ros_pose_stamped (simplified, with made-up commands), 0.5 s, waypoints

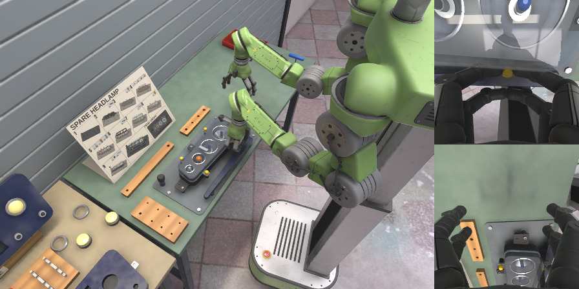R 465 -279 134, 0 1 -100, -97 25 0, 114, tips 19 -65 147, 18 65 147, -18 65 147, -18 -65 146. L 394 -31 57, 0 0 -100, -26 -97 0, 11, tips 19 14 131, 18 -13 130, -18 -6 129, -18 6 130. Base. Camera 215 751 1094, 20 -58 -79, -94 -33 0
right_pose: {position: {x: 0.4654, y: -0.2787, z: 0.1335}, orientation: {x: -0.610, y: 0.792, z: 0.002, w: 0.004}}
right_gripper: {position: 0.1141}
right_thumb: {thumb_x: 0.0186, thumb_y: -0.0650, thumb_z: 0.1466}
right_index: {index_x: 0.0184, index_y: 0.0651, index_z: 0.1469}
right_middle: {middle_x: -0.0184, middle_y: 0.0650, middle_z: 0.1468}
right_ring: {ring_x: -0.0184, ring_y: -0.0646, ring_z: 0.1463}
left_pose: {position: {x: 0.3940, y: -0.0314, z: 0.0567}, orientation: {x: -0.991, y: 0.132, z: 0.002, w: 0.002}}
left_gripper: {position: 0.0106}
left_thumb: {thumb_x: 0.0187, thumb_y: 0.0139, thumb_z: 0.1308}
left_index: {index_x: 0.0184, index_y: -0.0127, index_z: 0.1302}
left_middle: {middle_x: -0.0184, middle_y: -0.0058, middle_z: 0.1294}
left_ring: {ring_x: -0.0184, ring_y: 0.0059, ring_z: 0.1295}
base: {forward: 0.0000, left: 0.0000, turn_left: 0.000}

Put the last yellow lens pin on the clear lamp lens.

right_pose: {position: {x: 0.4654, y: -0.2789, z: 0.1334}, orientation: {x: -0.610, y: 0.792, z: 0.002, w: 0.004}}
right_gripper: {position: 0.1144}
right_thumb: {thumb_x: 0.0188, thumb_y: -0.0657, thumb_z: 0.1467}
right_index: {index_x: 0.0184, index_y: 0.0651, index_z: 0.1466}
right_middle: {middle_x: -0.0184, middle_y: 0.0654, middle_z: 0.1470}
right_ring: {ring_x: -0.0184, ring_y: -0.0647, ring_z: 0.1463}
left_pose: {position: {x: 0.3938, y: -0.0311, z: 0.0516}, orientation: {x: -0.991, y: 0.132, z: 0.002, w: 0.002}}
left_gripper: {position: 0.0000}
left_thumb: {thumb_x: 0.0187, thumb_y: 0.0089, thumb_z: 0.1277}
left_index: {index_x: 0.0184, index_y: -0.0037, index_z: 0.1251}
left_middle: {middle_x: -0.0184, middle_y: 0.0012, middle_z: 0.1254}
left_ring: {ring_x: -0.0184, ring_y: -0.0011, ring_z: 0.1255}
